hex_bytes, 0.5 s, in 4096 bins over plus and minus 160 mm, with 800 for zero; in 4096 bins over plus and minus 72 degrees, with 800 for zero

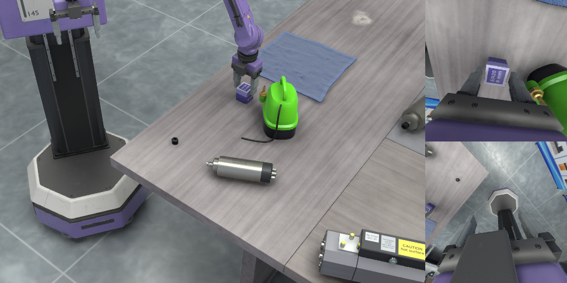R -353 851 1284, 0 100 0, -95 0 -31, 94. L 134 1201 1507, 0 100 0, 80 0 -60, 58. Camera 2007, 1 70 72, 100 -2 0

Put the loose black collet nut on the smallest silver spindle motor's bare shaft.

8008008008008008000007087C26827ED7AF78F621
